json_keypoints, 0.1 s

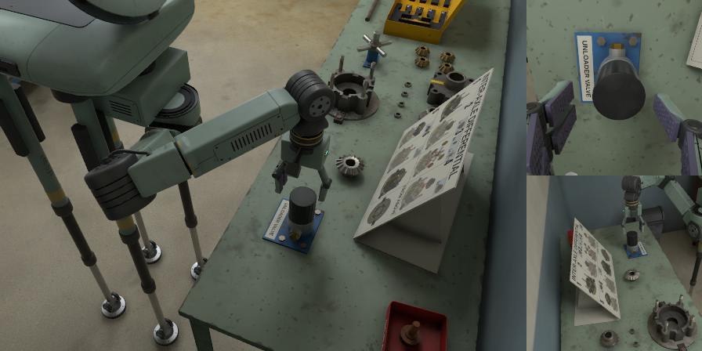R 577 -67 137, 1 0 -100, 100 0 1, 80. Camera 747 -686 865, -26 63 -73, 92 39 0
{"arm": {"points": [576.2, -67.3, 256.9, 526.9, -67.4, 136.6, 627.2, -67.1, 137.2]}}

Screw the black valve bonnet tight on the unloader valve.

{"arm": {"points": [549.4, -62.3, 291.9, 480.0, -62.5, 171.5, 620.0, -62.2, 172.3]}}
